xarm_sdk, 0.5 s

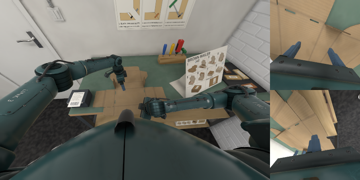R 367 -70 64, 46 19 -87, -87 31 -39, 0. L 578 49 70, 0 -11 -99, 99 12 -2, 94. Base. Head -4 51. Camera 105 -6 585, 62 -5 -78, -8 -100 0
right.set_servo_cartesian([367.3, -70.3, 64.4, -155.6, 18.0, -101.6])
right.set_gripper_position(0)
left.set_servo_cartesian([578.1, 49.0, 69.7, -179.0, 6.3, 96.9])
left.set_gripper_position(725)
base.move(0.0, 0.0, 0.0)
head.move(-4.5, 51.5)

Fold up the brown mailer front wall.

right.set_servo_cartesian([314.2, -54.9, 31.1, -145.0, 16.0, -90.3])
left.set_servo_cartesian([576.3, 44.9, 66.5, -179.8, 6.4, 90.5])
base.move(0.1, 0.0, 0.0)
